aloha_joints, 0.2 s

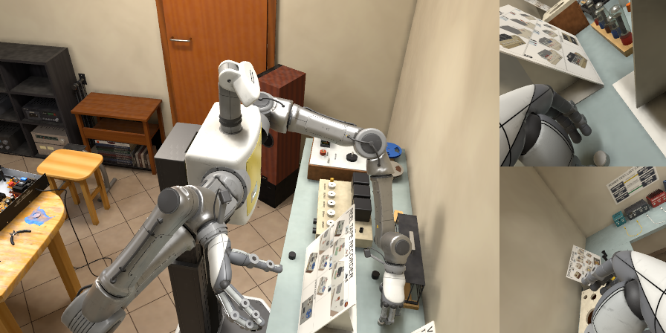R joints -45 66 109 144 -106 105 -49, 258 -532 609, 91 -9 -39, -16 -97 -16, 104, tips 9 -10 133, 25 112 135, 7 113 135, -11 113 131. L joints 85 14 -129 73 20 9 73, 583 -133 62, 0 0 -100, -9 100 0, 37, tips 14 -24 134, 25 -78 136, 7 -77 136, -11 -43 71. Torso joints 851. Base. Camera 336 -1033 1305, -17 77 -61, 98 21 -1
[1.485, 0.238, -2.246, 1.273, 0.342, 0.153, 1.281, 0.36, 0.014, -0.024, 0.134, 0.025, -0.078, 0.136, 0.007, -0.077, 0.136, -0.011, -0.043, 0.071, -0.786, 1.154, 1.901, 2.512, -1.842, 1.828, -0.857, 1.00, 0.009, -0.010, 0.133, 0.025, 0.112, 0.135, 0.007, 0.113, 0.135, -0.011, 0.113, 0.131, 0.851, 0.000, 0.000, 0.000]

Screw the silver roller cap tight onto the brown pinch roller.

[1.473, 0.226, -2.250, 1.248, 0.345, 0.161, 1.278, 0.29, 0.015, -0.030, 0.133, 0.025, -0.074, 0.135, 0.007, -0.074, 0.135, -0.011, -0.043, 0.071, -0.786, 1.153, 1.900, 2.512, -1.842, 1.827, -0.858, 1.00, 0.009, -0.010, 0.133, 0.025, 0.112, 0.135, 0.007, 0.113, 0.135, -0.011, 0.113, 0.131, 0.851, 0.000, 0.000, 0.000]
